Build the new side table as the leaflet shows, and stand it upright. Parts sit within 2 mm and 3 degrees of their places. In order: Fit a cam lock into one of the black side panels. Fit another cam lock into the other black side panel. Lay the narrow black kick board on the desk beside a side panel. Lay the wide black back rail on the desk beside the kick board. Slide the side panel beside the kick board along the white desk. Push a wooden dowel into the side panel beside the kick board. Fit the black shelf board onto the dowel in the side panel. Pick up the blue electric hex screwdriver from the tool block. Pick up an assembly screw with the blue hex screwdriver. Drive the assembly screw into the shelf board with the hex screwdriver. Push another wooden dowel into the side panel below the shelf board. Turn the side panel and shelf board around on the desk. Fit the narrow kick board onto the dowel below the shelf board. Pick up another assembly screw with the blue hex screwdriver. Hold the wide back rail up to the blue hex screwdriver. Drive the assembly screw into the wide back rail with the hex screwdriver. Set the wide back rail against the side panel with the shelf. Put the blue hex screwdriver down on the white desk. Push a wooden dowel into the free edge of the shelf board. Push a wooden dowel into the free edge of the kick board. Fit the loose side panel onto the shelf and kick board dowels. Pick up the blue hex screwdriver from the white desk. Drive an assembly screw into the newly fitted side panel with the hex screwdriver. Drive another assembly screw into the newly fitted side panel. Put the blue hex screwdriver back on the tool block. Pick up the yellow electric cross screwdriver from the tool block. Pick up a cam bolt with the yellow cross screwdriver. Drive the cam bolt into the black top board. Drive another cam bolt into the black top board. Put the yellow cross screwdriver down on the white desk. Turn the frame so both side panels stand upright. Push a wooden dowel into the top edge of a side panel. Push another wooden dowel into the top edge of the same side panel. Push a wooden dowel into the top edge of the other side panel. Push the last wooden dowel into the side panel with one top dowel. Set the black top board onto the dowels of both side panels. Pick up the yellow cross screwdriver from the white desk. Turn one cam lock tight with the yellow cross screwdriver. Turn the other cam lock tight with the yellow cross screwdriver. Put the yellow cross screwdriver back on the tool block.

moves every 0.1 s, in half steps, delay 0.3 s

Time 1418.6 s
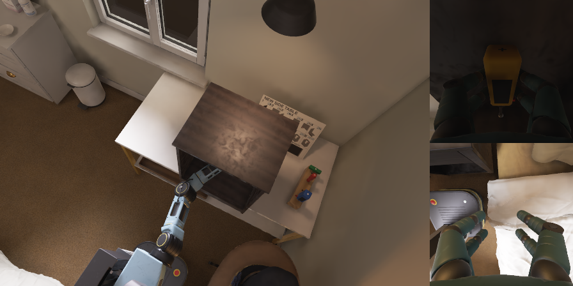C566 R430944111500600500452500412050t518467631i519533631m481533632r481467631e387826104 L540795385481403513546503589034t518526630i519475630m481475630r481526631e492860331

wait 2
L493496501
L490496501
hold
L490496501
L488496502500500500500
hold
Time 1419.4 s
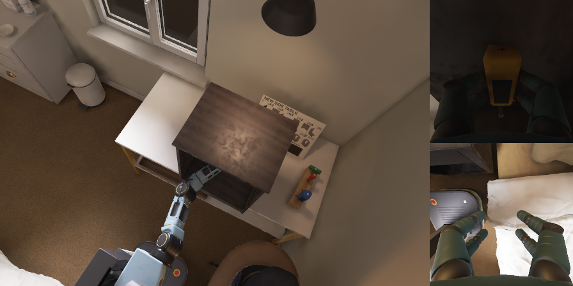C566 R430944111500600500452500413050t518467631i519533631m481533632r481467631e387826104 L540795386481403513546503589034t518526630i519475630m481475630r481526631e491860331

hold
L487494503
hold
hold
hold
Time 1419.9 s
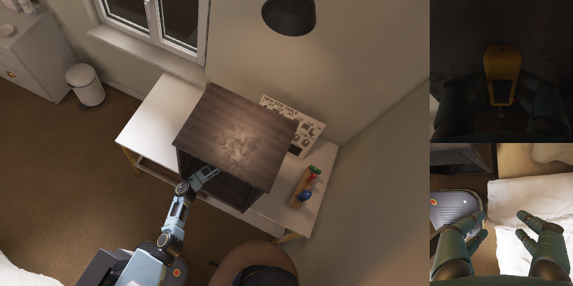C566 R430944111500600500452500413050t518467631i519533631m481533632r481467631e387826104 L540795385482403513546503589034t518526630i519475630m481475630r481526631e491861331

L485494504
hold
hold
hold
hold
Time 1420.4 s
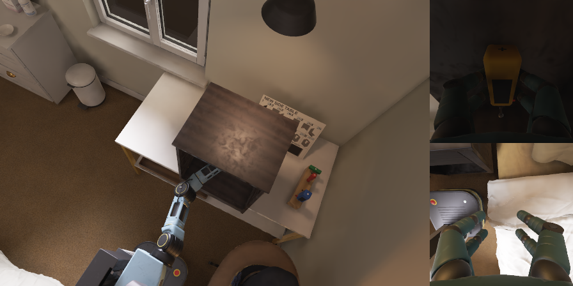C566 R430944111500600500452500413050t518467631i519533631m481533632r481467631e387826104 L540795386482403513546503589034t518526630i519475630m481475630r481526631e490860331

Lt500461481m499552456r499446457
hold
hold
hold
hold
hold
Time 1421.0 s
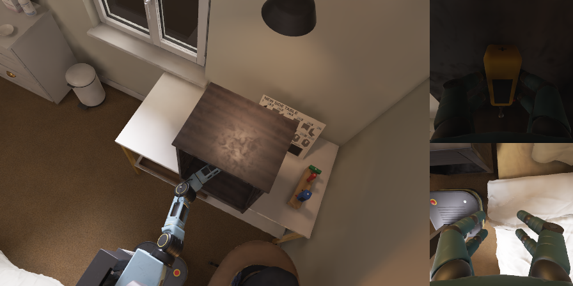C566 R430944111500600500452500412050t518467631i519533631m481533632r481467631e387826104 L539795385482403513546503589034t519526631i519475630m481476630r481526631e490860331

hold
L484496506
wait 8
L482494507
hold
L484494506
hold
hold
hold
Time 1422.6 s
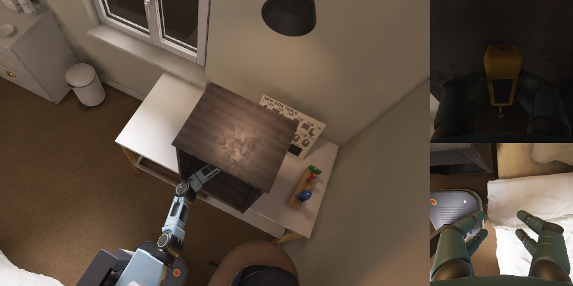C566 R430944111500600500452500412050t518467631i519533631m481533632r481467631e387826104 L539795385482402512546502589034t519526631i519476630m481476630r481526631e490860331

hold
hold
hold
hold
hold
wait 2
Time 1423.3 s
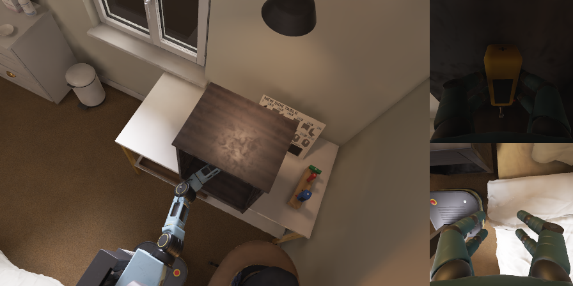C566 R430944111500600500452500412050t518467631i519533631m481533632r481467631e387826104 L539795385482402512546502589034t519526631i519476630m481476630r481526631e490860331

Li500552456m500551458r500445456
hold
hold
hold
hold
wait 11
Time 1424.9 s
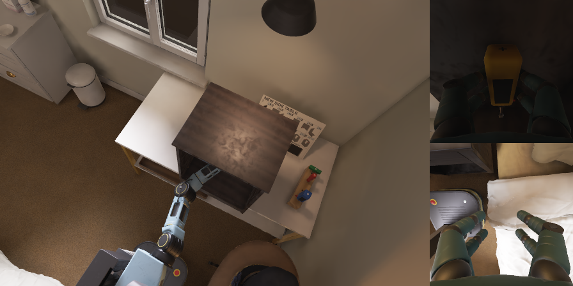C566 R430944111500600500452500412050t518467631i519533631m481533632r481467631e387826104 L539795385482402512546502589034t519526631i519476630m481476630r481526631e490860331

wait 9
L484494508
hold
L481494508
hold
hold
L479496510t500459476i500552460m500552460r500445457
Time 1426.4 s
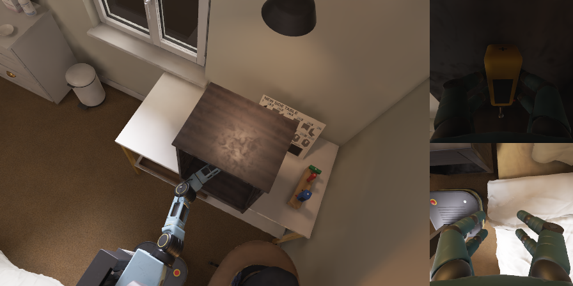C566 R430944111500600500452500412050t518467631i519533631m481533632r481467631e387826104 L539795386482402512546502589034t519526631i519476630m481476630r481526631e490860331

hold
hold
L479494510
hold
hold
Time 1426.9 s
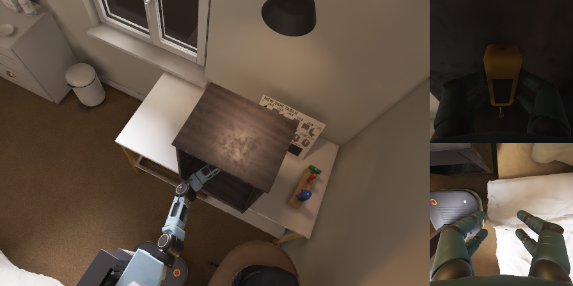C566 R430945111500600500452500413050t518467631i519533631m481533632r481467631e387826104 L539795385482402512546502589034t519526631i519475630m481476630r481526631e490860331

hold
L478494511
hold
hold
L479494510
hold
L479494510
L481496508
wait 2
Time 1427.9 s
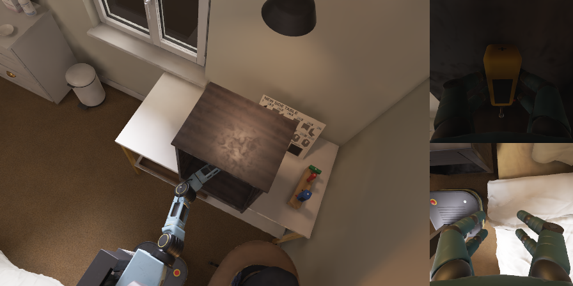C566 R430944111500600500452500412050t518467631i519533631m481533632r481467631e387826104 L538795386481403512546502589034t519526630i519475630m481476630r481526631e490860331

hold
L487494506
L490494503
L494494502
L497494500
L502496496
L506496495
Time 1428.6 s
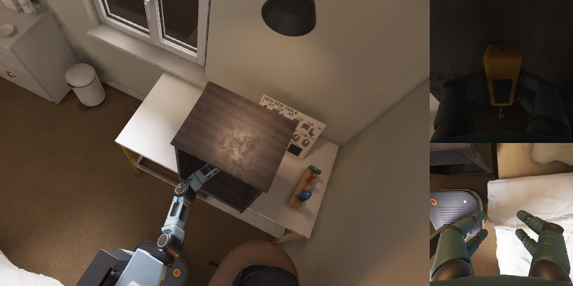C566 R430944111500600500452500412050t518467631i519533631m481533632r481467631e387826104 L538795386481403512546503589034t519526630i519475630m481476630r481526631e490860331

L512500490498500501500
L517506486
L516510482493500504500
L510508478487500506500
L505506475482500510500
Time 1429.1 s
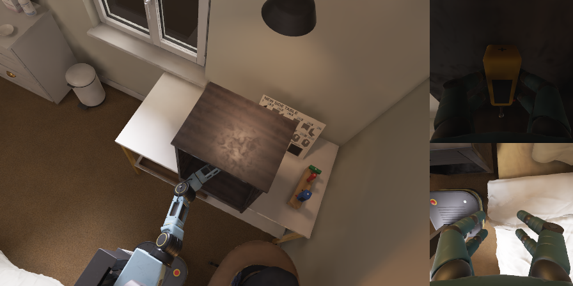C566 R430944111500600500452500412050t518467631i519533631m481533632r481467631e387826104 L539795386481403513546503589034t519526630i519475630m481476630r481526631e491860331

L502506472481498511500
L501506470481498511500
L501506470482498513500
L502504472483498511500
L502504475485500510500
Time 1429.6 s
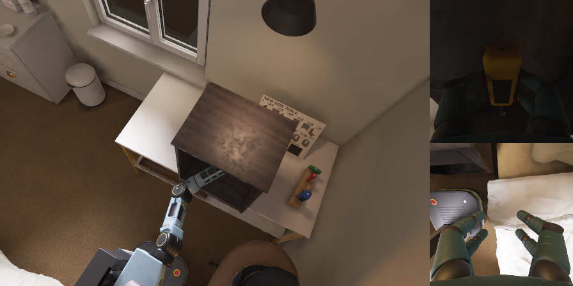C566 R430944111500600500452500412050t518467631i519533631m481533632r481467631e387826104 L542798381486404524545515588034t519526630i519475630m481476630r481526631e487865330

L500502482490500506500
hold
hold
hold
hold
